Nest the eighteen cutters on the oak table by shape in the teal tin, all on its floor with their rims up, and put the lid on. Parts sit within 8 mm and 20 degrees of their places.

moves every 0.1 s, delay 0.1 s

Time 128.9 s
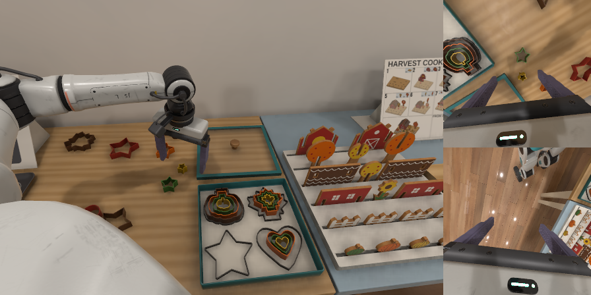C540 R610549214500600500473500596128e609516147 L470611370490599513405487527114e409538329 E540540

L441500525506484501500
L442500526506485501500
L441500526506485500500
L441499526507484500500
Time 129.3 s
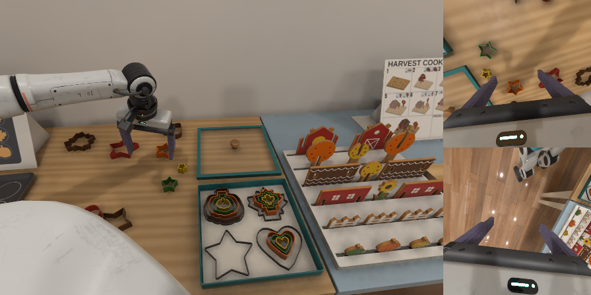C540 R610549214500600500473500596128e609516147 L444611382485597519401485502114e398535320 E540540

L441500525507484500500
L442500525507485500500
L442500526507485499500
L442500526507485499500
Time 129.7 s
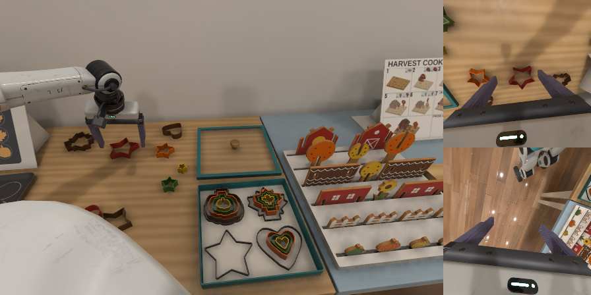C540 R610549214500600500473500596128e609516147 L418611393481595524404486477114e392532313 E540540

L441500525508485499500
L441500525508486499500
L442500525508486498500
L448500524507487498500
